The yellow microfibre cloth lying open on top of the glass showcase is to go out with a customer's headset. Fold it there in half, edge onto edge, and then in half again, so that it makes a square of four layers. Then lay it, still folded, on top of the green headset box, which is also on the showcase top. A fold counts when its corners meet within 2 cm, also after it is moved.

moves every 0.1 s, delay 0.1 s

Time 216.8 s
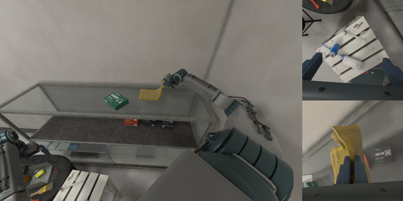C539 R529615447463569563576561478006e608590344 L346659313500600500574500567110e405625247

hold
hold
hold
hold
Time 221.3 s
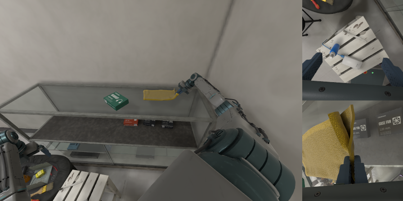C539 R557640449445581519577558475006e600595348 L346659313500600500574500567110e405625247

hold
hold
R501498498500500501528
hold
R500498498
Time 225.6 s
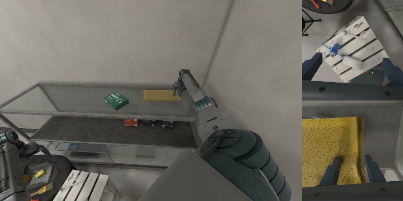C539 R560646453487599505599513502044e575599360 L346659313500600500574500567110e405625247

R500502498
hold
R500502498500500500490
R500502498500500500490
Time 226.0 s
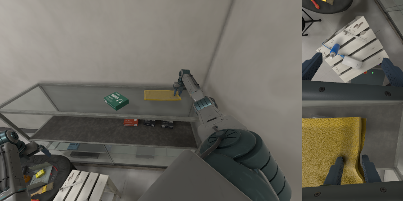C539 R560646453487599505599513502025e575599360 L346659313500600500574500567110e405625247

R500502499500500499490
R500502499500500499490
R501503499500500499492
R501502499500500500492
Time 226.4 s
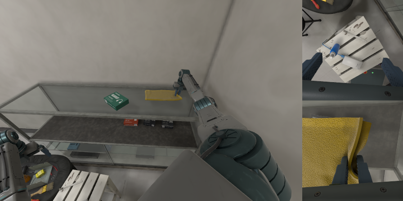C539 R560646454487599505599513502009e575599360 L346659313500600500574500567110e405625248

R501503498
hold
hold
hold
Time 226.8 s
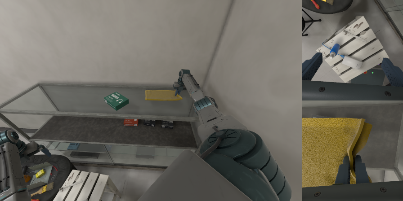C539 R560646453487599506599513502008e575599360 L346659313500600500574500567110e405625248

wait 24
R501502498
hold
R501503498
hold
hold
hold
hold
hold
hold
hold
hold
hold
hold
R496492498
R490484498
R482472497501501500500
R475463496503501500500
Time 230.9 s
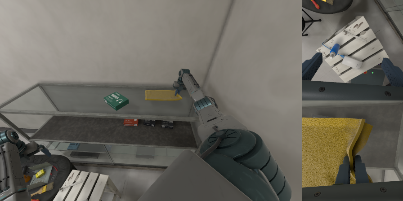C539 R559644453487599505599513502008e575598360 L346659313500600500574500567110e405625247

R470458495504501500500
R467457494504500501500
R465459495504500501500
R463462496504500502500
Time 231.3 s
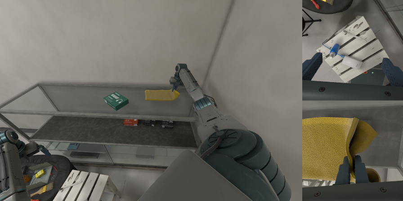C539 R550632452487599509599513501008e574598360 L346659313500600500574500567110e405625247

R461465496504501502500
R460468496504501502500
R465473496504501501500
R472479496503500501500
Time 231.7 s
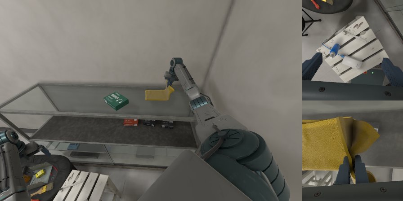C539 R535619451485598514599515501008e567598362 L346659313500600500574500567110e405625247

R483487496502500501500
hold
hold
hold
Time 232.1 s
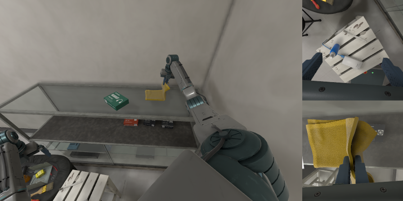C539 R530615451484597516599516502008e565598363 L346659313500600500574500567110e405625247

hold
hold
hold
hold
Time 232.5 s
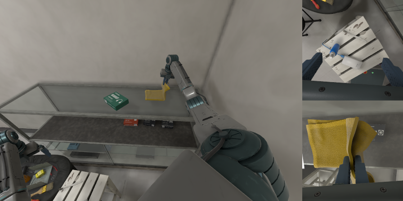C539 R530615451484597516599516502008e565598363 L346659313500600500574500567110e405625247

R500498498
hold
hold
hold
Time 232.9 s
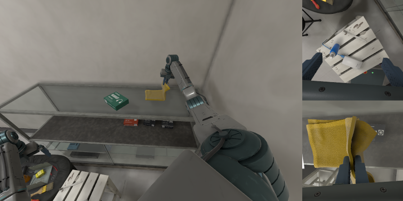C539 R530615451484597516599516502008e565598363 L346659313500600500574500567110e405625247

R494498499501500496500
R488498499502501491500
R481498500502501486500
R476499501503502482500
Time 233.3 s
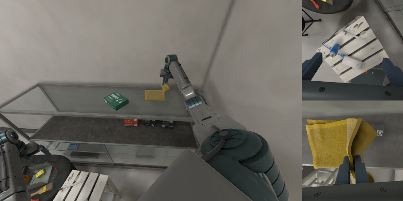C539 R528616451488598517599512501008e562599363 L346659313500600500574500567110e405625247

R474501502503501480500
R474504503504501479500
R475506503504500479500
R476508503504500479500
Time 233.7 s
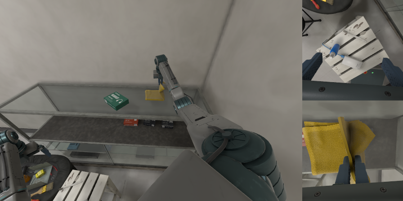C539 R519617452512597521599488500008e542601364 L346659313500600500574500567110e405625247

R477509503504499479500
R479510503504498480500
R482510503504498483500
R487507502504499486500
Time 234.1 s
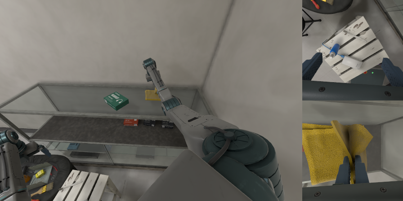C539 R513620454531592525595468500008e530602362 L346659313500600500574500567110e405625247

R493504500
R497501499
hold
R500498498500500499500
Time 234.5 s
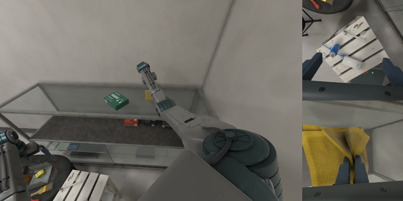C539 R509623455542586528590457499008e523602361 L346659313500600500574500567110e406625247

hold
hold
hold
hold
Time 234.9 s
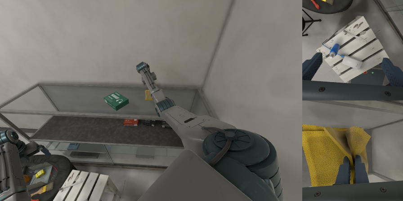C539 R509623455542586528590456499008e523602361 L346659313500600500574500567110e405625247

hold
hold
hold
R496504499500498497500
R491510499500497494500
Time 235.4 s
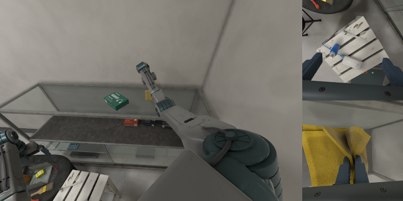C539 R509623455542586528590456499008e523602361 L346659313500600500574500567110e405625247

R485519499500495491500
R482524499501494489500
R482528499502494488500
R484529500503495489500
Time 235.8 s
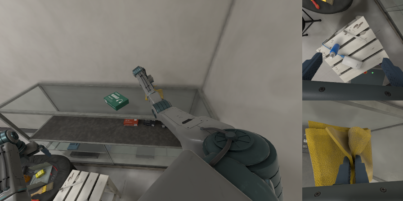C539 R504629455549582530585447504008e518603359 L346659313500600500574500567110e405625247

R488526499503497492500
R492521499502498496500
R496512498
R499505498
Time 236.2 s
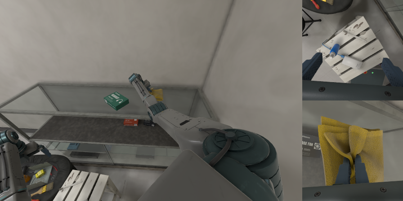C539 R500638455555576534580440506008e513604356 L346659313500600500574500567110e406625247

hold
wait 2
R500498498500500500522
hold
hold
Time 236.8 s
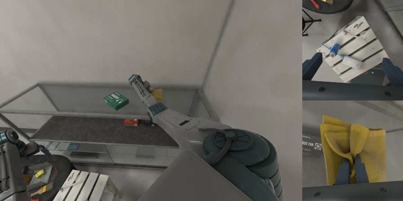C539 R500640455555576534580440506008e512604356 L346659313500600500574500567110e405625247

hold
hold
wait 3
R500497498
R497494497
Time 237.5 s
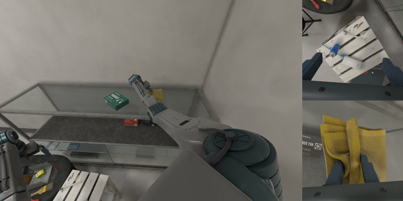C539 R500640455555576534580440506030e512604356 L346659313500600500574500567110e405625247

R492489495
R487483494
R483479493
R483478493500500502500
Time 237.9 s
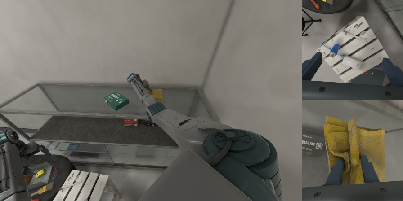C539 R497636455555576535580440506030e511604356 L346659313500600500574500567110e405625247

R484480493499501506500
R488483495498503511500
R492485497497504515500
R495487498496505518500
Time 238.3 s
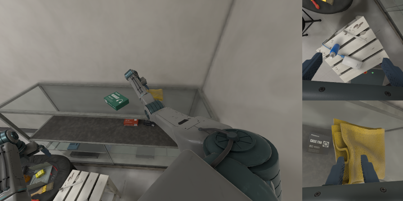C539 R492630453549581533584446505030e508601356 L346659313500600500574500567110e406625247

R496488498496505518500
R496489498497504516500
R497491498497503512500
R498494498498502508500
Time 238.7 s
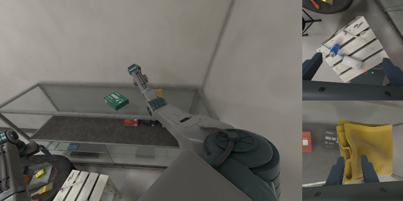C539 R490627453534590527593464503030e511598359 L346659313500600500574500567110e405625247

R499496498
hold
hold
hold
hold
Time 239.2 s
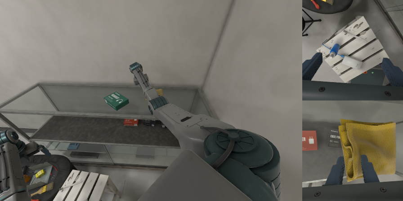C539 R490626453530592525595469502030e513597360 L346659313500600500574500567110e405625247

R500498499501504502534
R500499500502508504500
R500500501503513506500
R500501501504516508500
R499501501505518509500
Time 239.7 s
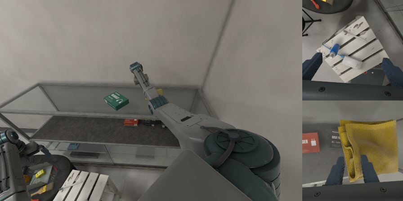C539 R490627453528593524596472494036e513596360 L346659313500600500574500567110e405625247

R499501502505519510500
R499501502505519510500
R499501502505519510500
R498501502505519510500
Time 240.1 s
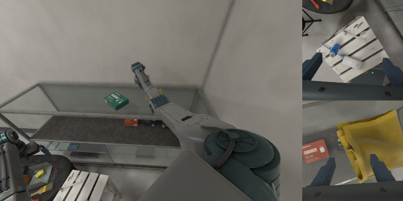C539 R489628455523594524595484472064e515596361 L346659313500600500574500567110e405625247

R498501502505519510500
R499501502505519510500
R499501502505519510500
R500501502505519510500
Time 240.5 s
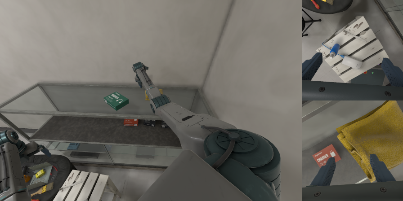C539 R489629456517595525587497451064e516596362 L346659313500600500574500567110e405625247

R499501501504520510500
R499502502504520510500
R498501502505519510500
R499501502505519510500
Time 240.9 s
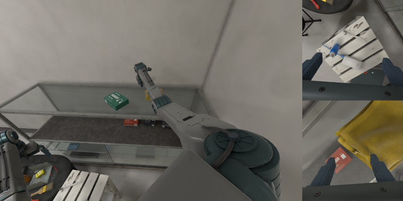C539 R488630457512596526574509433064e518597362 L346659313500600500574500567110e405625247

R499501501505519510500
R499501502505519510500
R499501502505519510500
R499501502505519510500
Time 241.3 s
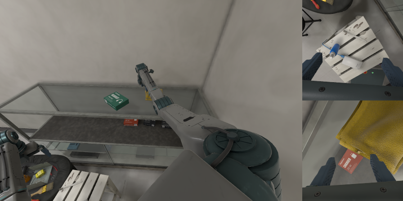C539 R488631459507595529555521419064e520599361 L346659313500600500574500567110e405625247

R499501502505519510500
R499501502505519510500
R499501502505519510500
R499501502505519510500
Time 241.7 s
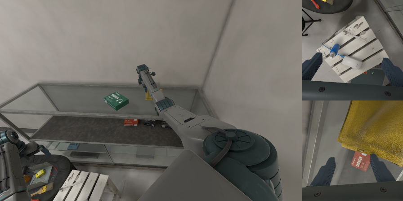C539 R487632460503594533533530411064e522601361 L346659313500600500574500567110e405625247

R499501502504519510500
R499501501504516509500
R499501500503512507500
R499500499502507504500
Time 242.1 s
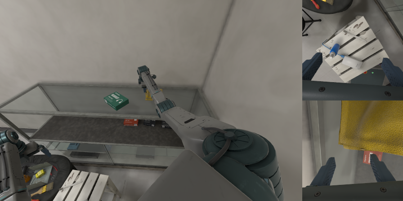C539 R487633461500593538509537408064e524603360 L346659313500600500574500567110e405625247

hold
hold
hold
R502505499500501500500
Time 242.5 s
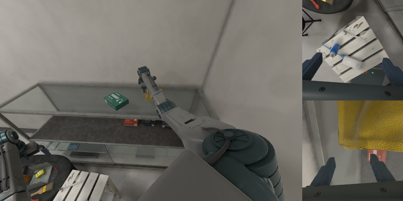C539 R487633461499592539502539408064e524604360 L346659313500600500574500567110e405625247

R504512500
R506518502
R506517504
R504512506
